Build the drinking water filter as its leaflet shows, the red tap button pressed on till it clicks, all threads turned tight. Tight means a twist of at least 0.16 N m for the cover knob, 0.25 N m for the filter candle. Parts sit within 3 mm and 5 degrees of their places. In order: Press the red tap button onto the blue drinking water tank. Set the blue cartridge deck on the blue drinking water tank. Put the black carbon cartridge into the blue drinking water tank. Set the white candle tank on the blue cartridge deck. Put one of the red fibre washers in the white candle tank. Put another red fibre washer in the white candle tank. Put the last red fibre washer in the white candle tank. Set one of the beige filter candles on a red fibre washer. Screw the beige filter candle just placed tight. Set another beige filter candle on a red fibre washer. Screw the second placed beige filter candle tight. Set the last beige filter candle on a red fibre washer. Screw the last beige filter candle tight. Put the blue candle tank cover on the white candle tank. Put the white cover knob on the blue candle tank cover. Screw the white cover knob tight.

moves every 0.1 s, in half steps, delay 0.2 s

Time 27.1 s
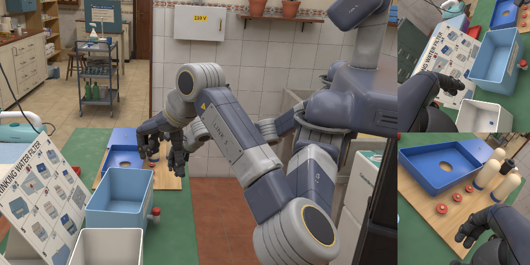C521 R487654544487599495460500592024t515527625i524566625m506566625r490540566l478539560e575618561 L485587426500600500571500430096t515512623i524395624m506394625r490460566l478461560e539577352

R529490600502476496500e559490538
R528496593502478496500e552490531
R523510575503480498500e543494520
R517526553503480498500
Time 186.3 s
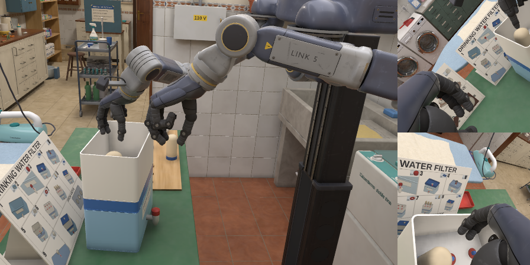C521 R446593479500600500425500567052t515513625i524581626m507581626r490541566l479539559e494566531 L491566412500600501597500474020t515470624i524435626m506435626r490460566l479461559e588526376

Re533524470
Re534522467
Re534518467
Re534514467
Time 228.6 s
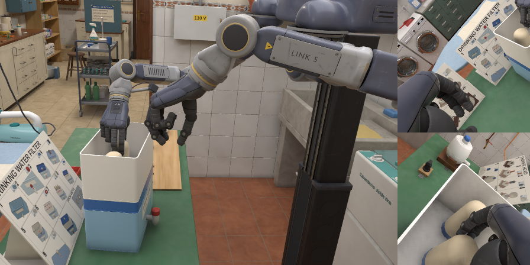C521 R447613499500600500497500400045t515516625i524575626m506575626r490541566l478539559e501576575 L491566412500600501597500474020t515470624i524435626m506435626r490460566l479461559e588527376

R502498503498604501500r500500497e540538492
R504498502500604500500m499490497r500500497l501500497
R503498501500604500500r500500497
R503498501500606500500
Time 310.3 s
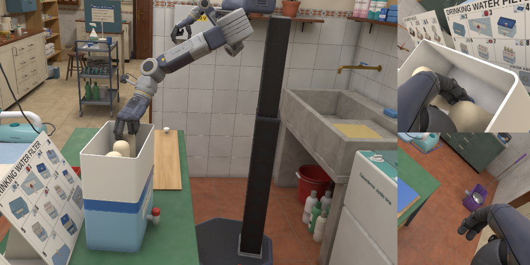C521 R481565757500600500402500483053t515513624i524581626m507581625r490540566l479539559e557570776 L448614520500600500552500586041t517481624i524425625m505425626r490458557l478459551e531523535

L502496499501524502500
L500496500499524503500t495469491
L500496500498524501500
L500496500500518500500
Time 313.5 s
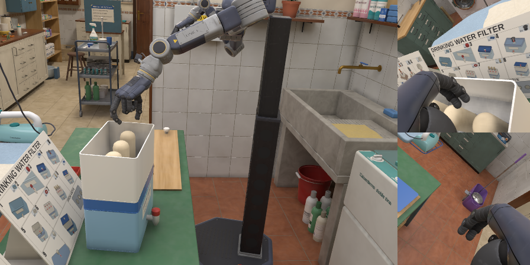C521 R481565757500600500402500483053t515513624i524581626m507581625r490540566l479539559e557570776 L449596520499600500579501562053t515487625i524420625m506420626r490460565l478461559e540510538

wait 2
Li500498500m500501499
Lt500506501i498491501m499514493
Lt500515501i495484501m499529477
Lt500520499i493480498m500532460
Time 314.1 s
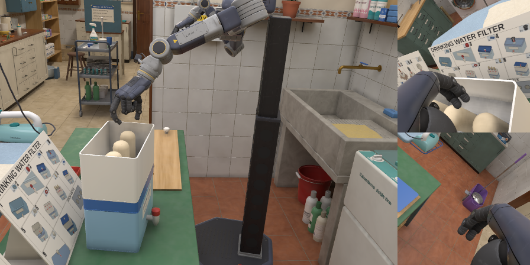C521 R481565757500600500402500483053t515513624i524581626m507581625r490540566l479539559e557570776 L448596520500600500579501562053t515488625i524418626m506421625r490460566l479461559e540510538

Lt500518497i494486497m501520463
Li496492498
Lm501502492
Lm500500495
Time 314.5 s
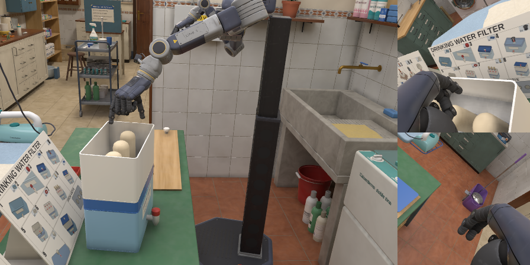C521 R481565757500600500402500483053t515513624i524581626m507581625r490540566l479539559e557570776 L448596520500600500579501562068t515509624i516397624m506456582r490460566l479461559e540510538

Lt500498501m500499496
L500498512500502500500t500485502i500508502
L497498525500504500500t500483500i500511502m500500499
L491498550500506500500t500488498i500512501
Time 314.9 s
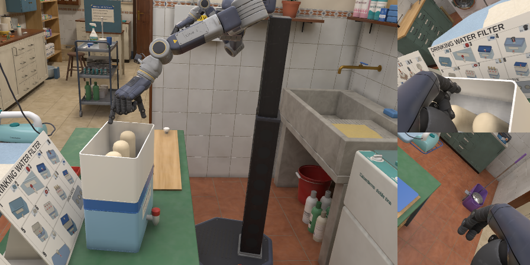C521 R481565757500600500402500483053t515513624i524581626m507581625r490540566l479539559e557570776 L448596520500600500579500562070t515511623i515395624m506456575r490460566l479461559e540510538

L488498578498510501500t500492493i500511495e486498500
L483498598499514503500t501490486i500510490e478500499
L482498608499514503500t501490485i501512483e470506497
L482500610500514500500t501489489i501510487e460512497
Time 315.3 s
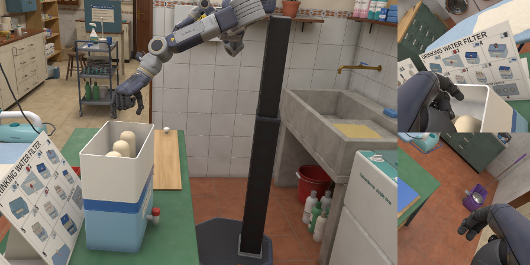C521 R481565757500600500402500483053t515513624i524581626m507581625r490540566l479539559e557570776 L446596533499600499583501556042t515492620i515413623m506456575r490460566l479461559e538510538

L481500609500516500500t501489495i501510493e454516498
L481500606501514502500t501490498i501509498e452516499
L484500599499514503500t500495500i500503500e446516503
L487500581498512501500t500499499i501503498m500500498r500500499e450512503
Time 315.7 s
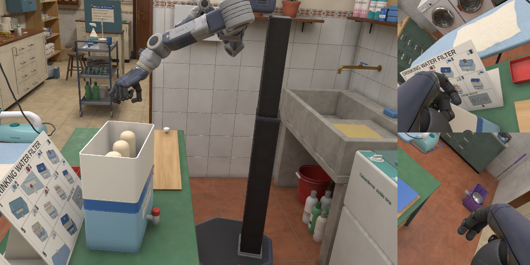C521 R481565757500600500402500483053t515513624i524581626m507581625r490540566l479539559e557570776 L441596557498600499588502547021t517477606i516427608m506456575r490460566l479461559e531512537

L492498555500508500500t500503500i501504500m501500500r499500500
L497498530t500499500m500500501r499500500
Lt500497501i500504501m500500501r500500501
hold
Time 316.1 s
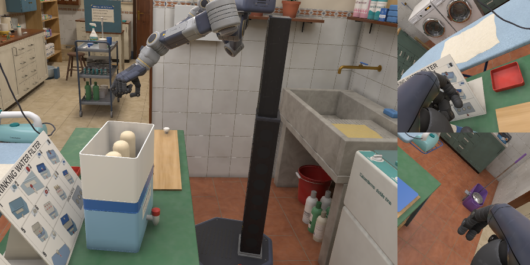C521 R481565757500600500402500483053t515513624i524581626m507581625r490540566l479539559e557570776 L438596572497600498591503540016t517475606i518432607m506456573r490460566l479461559e521515537

hold
Lt501495497i501506497m500500498r500500498l500500499
Lt501498500i500501500m500500499r500500499l500500501
L501500502t500498499i500503499l501500500
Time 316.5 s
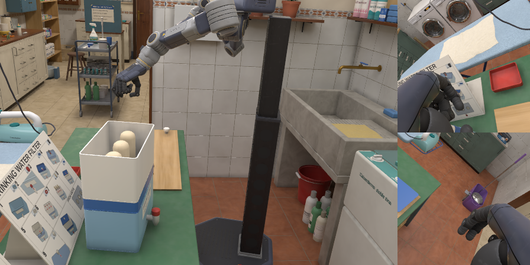C521 R481565757500600500402500483053t515513624i524581626m507581625r490540566l479539559e557570776 L438596573497600499592503540012t517472607i518435608m506456574r490460566l478461559e520515538

Lt500501501i500497501m500500501r500500501l501500501
Li500498501
hold
hold
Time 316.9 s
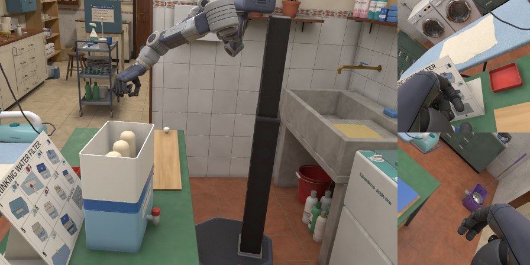C521 R481565757500600500402500483053t515513624i524581626m507581625r490540566l479539559e557570776 L437596573497600499592503540008t518470606i518437607m506457574r490460566l479461559e519515538

R503500501 L502502499
R503510501e500510500 L502510499e498510501
R503526501e500526500 L503526501e498526501
R502540499e502540499 L503540501e500540500
R502550499e501548494 L503550501e497550499
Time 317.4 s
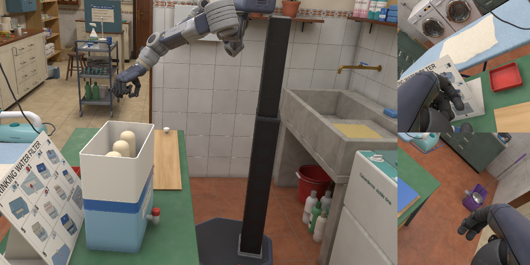C521 R481566757500600500401500483053t515513624i524581626m507581625r490540566l479539559e557571776 L437598573497600499592503540009t518470606i518436608m506457574r490460566l479461560e519516538

R503550501e501548494 L502548499e497548499
R503542501e500542500 L502540499e500542500
R504538500e498540501 L503538501e500540500
R504534500e498536504 L503534501e500536500
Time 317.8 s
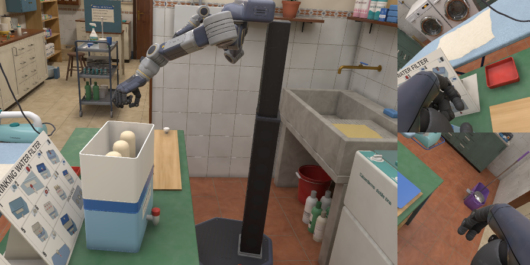C521 R481577757500600500402500483053t515513624i524581626m507581625r490540566l479539559e558581775 L437608573497600499592503540009t518470606i518436608m506457574r490460566l479461560e519526537

R502522499e495524508 L503522501e501524502
hold
hold
hold
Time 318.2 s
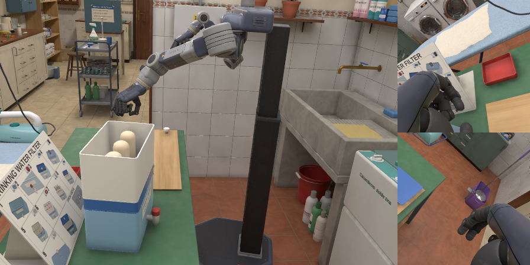C521 R481584757500600500401500483053t515513624i524581626m507581625r490540566l479539559e558589776 L437615573497600499592503540009t518470606i518436608m506457574r490460566l479461560e519534538

hold
hold
R503500501 L499506513500502500500
L496516531500504500500
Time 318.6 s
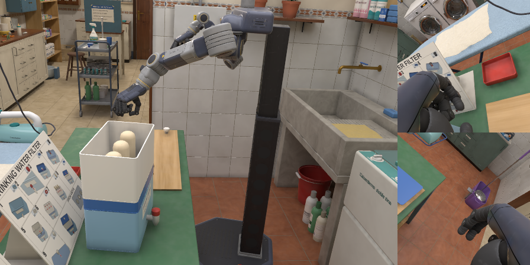C521 R481584757500600500402500483053t515513624i524581626m507581625r490540566l479539559e557589776 L437615573497600499592503540009t518470606i518436608m506457574r490460566l479461560e519534538

L492530555500508500500
L488542576498510501500e434550515
L487550588499512503500e423556524
Re500498500 L486554594501512502500e423560532
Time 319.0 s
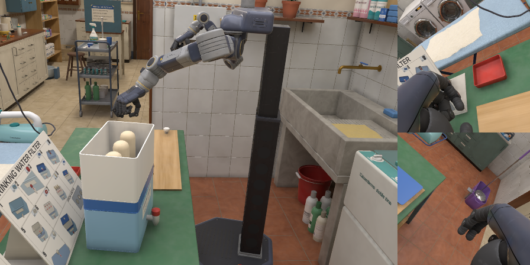C521 R481584757500600500401500483053t515513624i524581626m507581625r490540566l479539559e557589776 L436620582497600499593503536009t518470606i518436608m506457574r490460566l479461560e514538538

L484554595501512502500e423560539
L484554595499514503500e425564549
L486552594498514501500e429560556
L486552594500512500500e435558562
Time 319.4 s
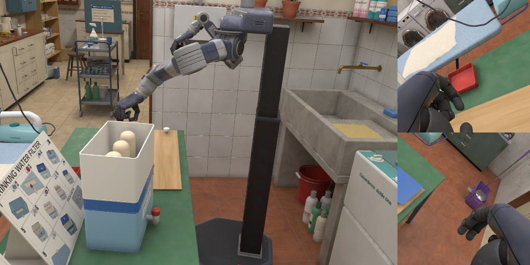C521 R481584757500600500402500483053t515513624i524581626m507581625r490540566l479539559e558589776 L431632603496600499596504527009t518470606i518436608m506457574r490460566l479461560e497551545

L484552595501512502500e440550566
L484552595499514503500e446550572
L486552594499514503500e454550574
L486552594501512502500e459546578
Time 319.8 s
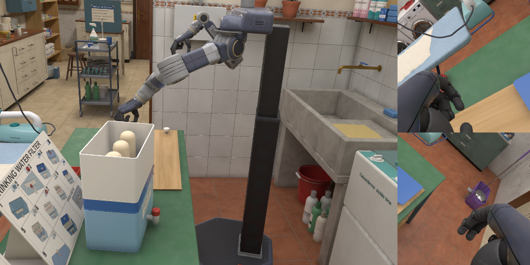C521 R481584758500600500402500483053t515513624i524581626m507581625r490540566l479539559e558589776 L427644624496600499598505517009t518470606i518436608m506457574r490460566l479461560e482563558

L484552595501512502500e464542582
L484554595501514502500e471542586
L485554592501514502500e477538588
L485552592502512503500e483534591
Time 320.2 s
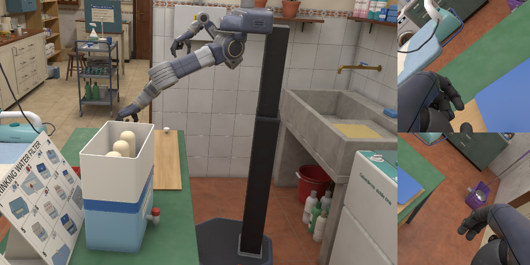C521 R481584758500600500402500483053t515513624i524581626m507581625r490540566l479539559e558589776 L423657645495600499600505507009t518470606i518436608m506457574r490460566l479461560e472574575

L485548589502512503500e490530589
L486544579501512502500e495526586
L489532559501508502500e499518567
L493518538501504502500
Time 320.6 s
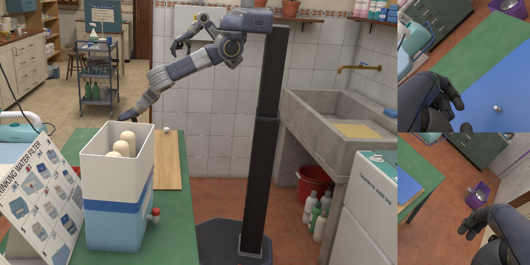C521 R481584758500600500401500483053t515513624i524581626m507581625r490540566l479539559e558589776 L419668666494600500600506498009t518470606i518436608m506457574r490460566l479461560e468581595

L496508517501502502500
hold
hold
hold
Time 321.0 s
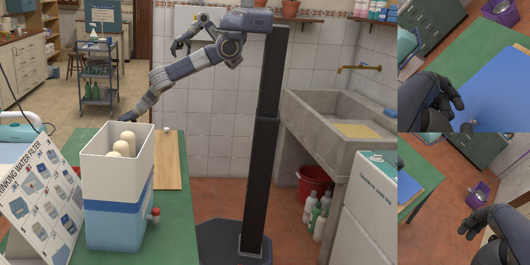C521 R481584758500600500401500483053t515513624i524581626m507581625r490540566l479539559e558589776 L418672673493600500600506495009t518470606i518436608m506457574r490460566l479461560e468584606

hold
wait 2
L502498496
hold
L501498497
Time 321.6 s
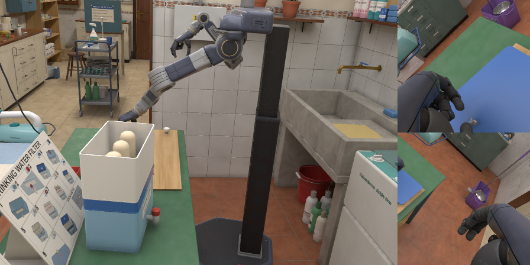C521 R481584758500600500402500483053t515513624i524581626m507581625r490540566l479539559e558589776 L418672673493600500600507495009t518470606i518436608m506457574r490460566l479461560e468584606

hold
hold
L501514497
L500528496501502502500t500498500
L501532497t500497499i500503499r500500499l500500499
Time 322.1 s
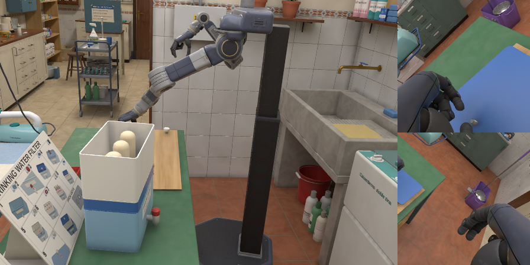C521 R481584758500600500402500483053t515513624i524581626m507581625r490540566l479539559e558589776 L418672673493600500600507495009t518470606i518436608m506457574r490460566l479461560e468584605

L501526497t500498500i500502500r500499500l500501500
L501514497t500498499i500503499r500500499l500500499
L501504497t500500501i500501500r500500501l500500501
Lt500499499i500502499r500500499l500499500
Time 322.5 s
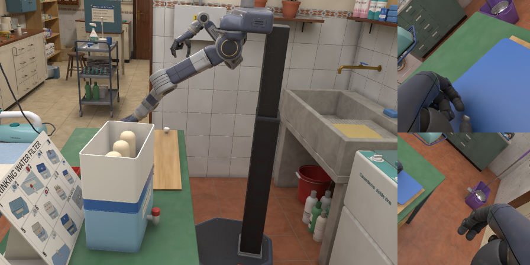C521 R481584758500600500402500483053t515513624i524581626m507581625r490540566l479539559e558589776 L417678673493600501600507494006t518468606i518437607m506457574r490460566l479461559e470588607

Lt500499501i500503501r500500501
Lt500496501i501504501
Lt500496501i501504501
Li501505500l500501500
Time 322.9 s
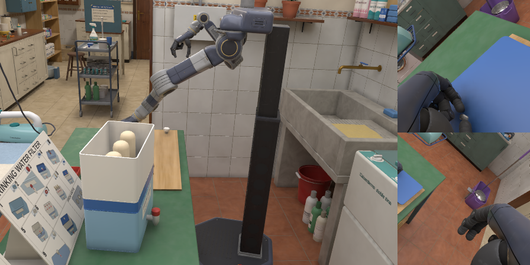C521 R481584758500600500402500483053t515513624i524581626m507581625r490540566l479539559e558589776 L417679673493600501600507494004t518467606i518440607m506457574r490460566l478461559e471588608

Lt500503500i500505500
Lt500502499i500501499
Lt500498498i500503498m500500499r500500498l501500499
Lt501494497i501505496m500500497r500500497l501500497
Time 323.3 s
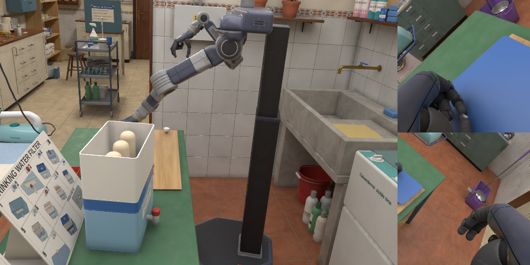C521 R481584758500600500402500483053t515513624i524581626m507581625r490540566l479539559e558589776 L417679673493600501600508494000t518465607i519445609m506457574r490460567l478461560e471588608

Lt501493497i501507496r500500497
Li501506496m500500497r500500497l501500497
Lt500493497i501507497m500500497r500500497
Lm500500497r500500497l501499498
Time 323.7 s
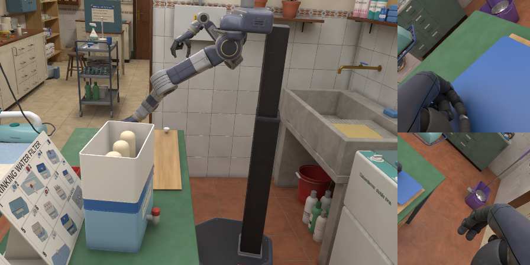C521 R481584758500600500402500483053t515513624i524581626m507581625r490540566l479539559e558589776 L417680673493600501600507494000t518464606i519446607m506456571r490460564l479461557e471588608

Lm500500497r500500497l500500498
L502496499t501492496m500500497r500500497l500500498
L503490498
L501478497m500500497r500499498l500499498
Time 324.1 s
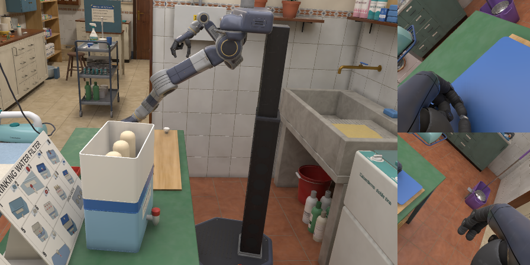C521 R481584758500600500402500483053t515513624i524581626m507581625r490540566l479539559e558589776 L417679673493600501600508494000t517464606i519446608m507456567r490460560l479461554e471588608

L501456497e484476486
L501436497e480464479
L502414496i502507495m500499498r499499499l500499499e479456473
L502398496e480450468
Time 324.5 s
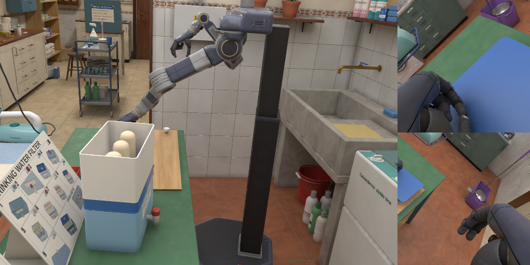C521 R481584758500600500402500483053t515513624i524581626m507581625r490540566l479539559e558589776 L417673673492600501600508494000t517464606i519446608m507456564r491459558l479460552e469585606

L502390499500502500500e481446469
L502386499r500499499l500499500e481442474
L502386499499502498500e483440477
L501386497e487440480
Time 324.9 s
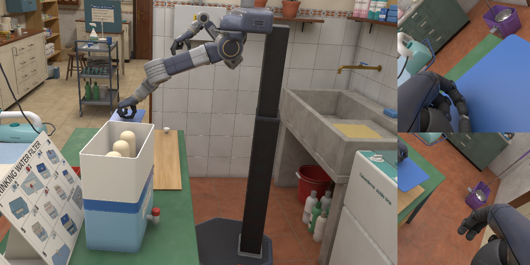C521 R481584758500600500402500483053t515513624i524581626m507581625r490540566l479539559e558589776 L417651673492600501599508493000t517464606i521446608m507455562r490459557l478459551e465575599

L502384499502502499500e490440480
L503384498e492440484
L502386496500502500500e494440487
L501390490e498442485
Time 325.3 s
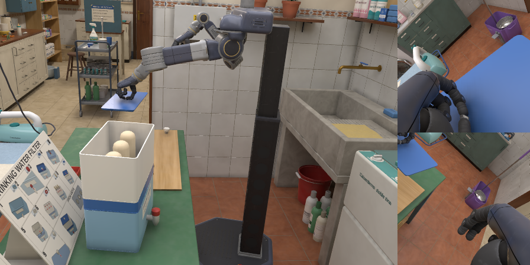C521 R481584758500600500402500483053t515513624i524581626m507581625r490540566l479539559e558589776 L417626673492600501599508492000t517464606i521446608m507455562r490458556l478458551e462562593

L502410473500502500500e505454474
L504434450500504500500e513466449
L504460420e527478426
L504482396e541492406
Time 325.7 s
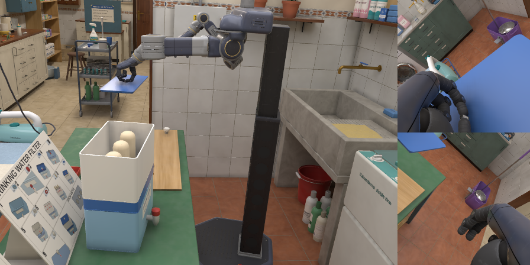C521 R481584758500600500401500483053t515513624i524581626m507581625r490540566l479539559e558589776 L417604669492600501599508490000t517464606i521446608m507455562r490458556l478458551e462550589

L504490386502502499500e551496404
L506494385e560498408
L507496387500502500500e568498413
L506496388t503493496r500499499e573498421
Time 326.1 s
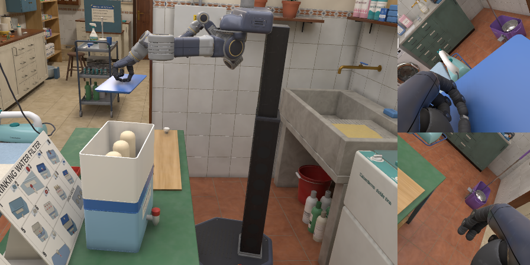C521 R481584758500600500402500483053t515513624i524581626m507581625r490540566l479539559e558589776 L418601646492600502599508489000t517464606i521446608m507455562r490458556l478458551e471546569

L506494388500502500500e581494426
L506494388e585494433
L506494388499502498500e584498443
L507494387e585498451
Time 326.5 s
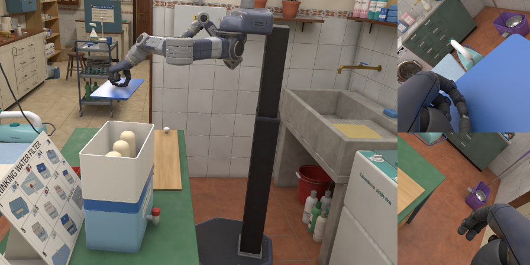C521 R481584757500600500402500483053t515513624i524581626m507581625r490540566l479539559e557589776 L419600622492600502599508487000t518464606i521446608m507455562r490457556l478458551e488546551

L504494386500502500500e583500460
L504494386e578498470
L506494388e572502476
Re497500499 L509494390500502500500e567506482
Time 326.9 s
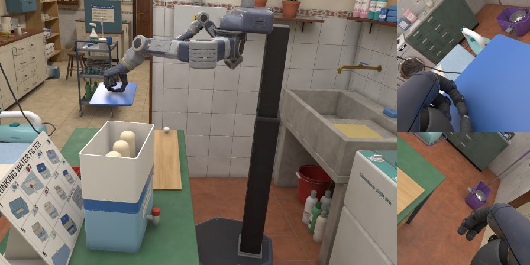C521 R481584757500600500401500483053t515513624i524581626m507581625r490540566l479539559e558589776 L420599596493600502599507486000t519464606i521446608m507455562r490457556l478458551e507545540

Re496500500 L517492391e565508488
L528494393500502500500e566514489
L537494397e568518493
L545494399498502501500e564522497
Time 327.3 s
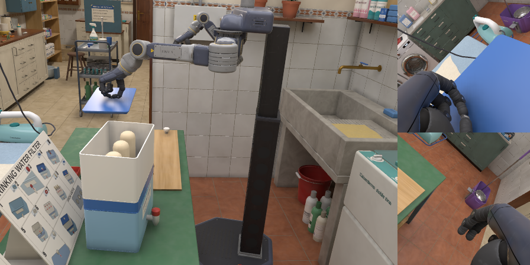C521 R481584757500600500402500483053t515513624i524581626m507581625r490540566l479539559e558589776 L423599572493600502599507485000t519464606i521446608m507455562r490457556l478458551e523547536

L550494398e559520501
L551494400500502500500e552520503
L551494400e548520505
L549492401500502500500e536516506
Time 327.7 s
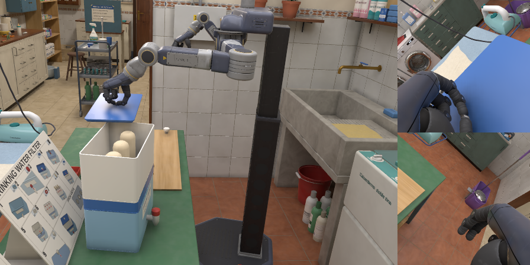C521 R481584757500600500402500483053t515513624i524581626m507581625r490540566l479539559e557589776 L432598552492600502598508484000t519464606i521446608m507455562r490457556l478458551e538551535

L549494401499504498500e526512505
L551494400e518522506
L551494400e509532506
L551494400500502500500e499518503
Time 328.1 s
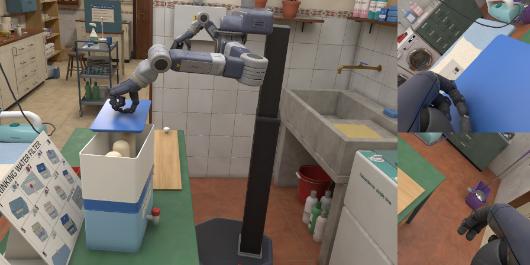C521 R481584757500600500402500483053t515513624i524581626m507581625r490540566l479539559e557589776 L444597527493600502598507482000t519464606i521446608m507455562r490457556l478458551e547555536

L551494400e492500498
L549492401e483492496
L547492405497502499500e472486494
L543494414e467482492
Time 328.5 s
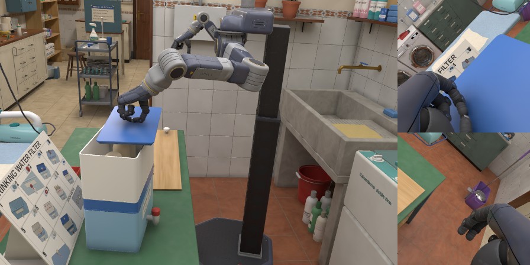C521 R481584757500600500402500483053t515513624i524581626m507581625r490540566l479539559e557589776 L455596504493600503598508481000t519464606i521446608m507455562r490457556l478458551e547559537

L534496437500502500500e469484496
L522494460e475488497
L513494483e487492499
Le497498499
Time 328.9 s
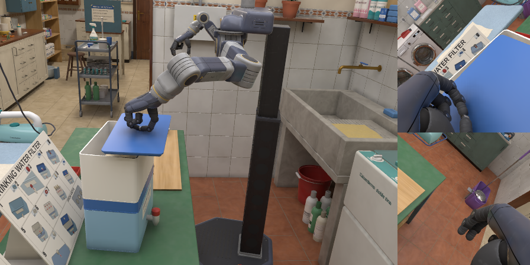C521 R481584757500600500402500483053t515513624i524581626m507581625r490540566l479539559e557589776 L463596488492600503597508479000t519464606i521446608m507455562r490457556l478458551e541556536

L504496502
hold
hold
hold
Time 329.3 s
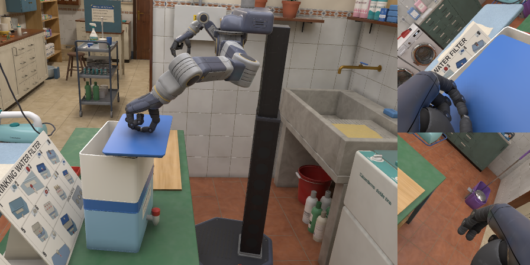C521 R481584757500600500402500483053t515513624i524581626m507581625r490540566l479539559e557589776 L464595486493600502598508479000t519464606i521446608m507455562r490457556l478458551e539556535

hold
L504496502
hold
hold
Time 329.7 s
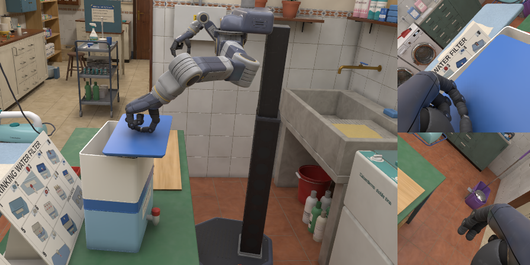C521 R481584757500600500402500483053t515513624i524581626m507581625r490540566l479539559e557589776 L463595486493600502598508479000t519464606i521446608m507455562r490457556l478458551e539556535

L491498513497500499500
L478500521496502500500
L467504530494504501500
L460504534493504500500e497500499
L457504536493502500500
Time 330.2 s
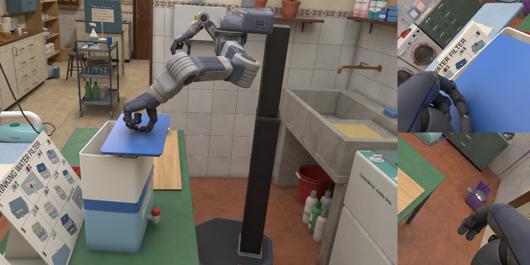C521 R481584757500600500402500483053t515513624i524581626m507581625r490540566l479539559e557589776 L461596488493600501597507479000t519464606i521446608m507455562r490457556l478458551e539556536

L458502535493502500500
L469506529496504500500
L477508519497502502500
L490512511
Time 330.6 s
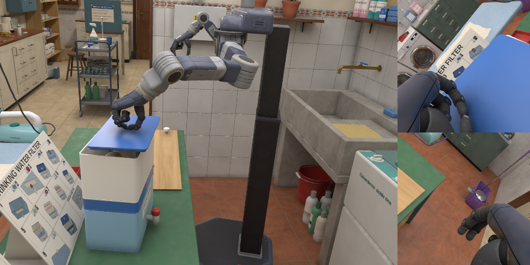C521 R481584757500600500402500483053t515513624i524581626m507581625r490540566l479539559e557589776 L451598495493600495597505476000t519464606i521446608m507455562r490457556l478458551e538557536

L500514504
L502510503
L500506504
L497502507
